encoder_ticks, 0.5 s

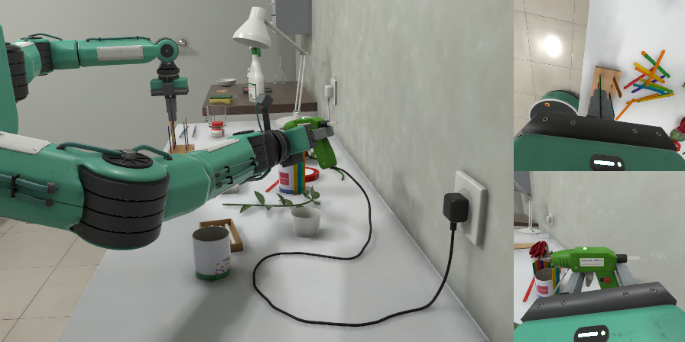R joints 76 4 -92 75 157 25 80, 735 242 181, 68 73 -3, 69 -62 37, 55. L joints 87 107 -87 92 89 -89 -102, 332 760 128, 0 2 -100, 100 5 0, 1. Torso joints 524. Base. Camera 636 -801 438, -3 95 -30, 100 2 -4
2909,2092,1004,2898,3830,2332,2963,55,3040,3261,1053,3094,3066,1033,890,1,524,0,0,2048

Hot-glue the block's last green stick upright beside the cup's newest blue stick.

2912,2092,1003,2899,3833,2332,2962,55,3076,3227,1217,3079,3059,835,856,0,523,0,0,2048
